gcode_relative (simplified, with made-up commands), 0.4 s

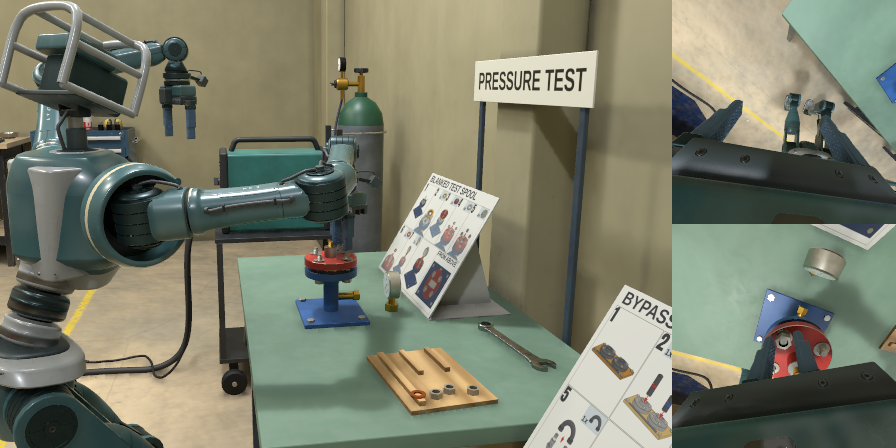R 524 -205 154, 0 1 -100, 4 -100 -1, 27. L 391 284 378, 0 0 -100, 0 -100 0, 110. Base. Camera -413 -1280 499, 64 74 -21, 76 -65 0

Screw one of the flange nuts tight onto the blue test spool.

T1 G91 G1 X0.0 Y0.0 Z0.0 A0.0 B0.0 C0.2 S10.0
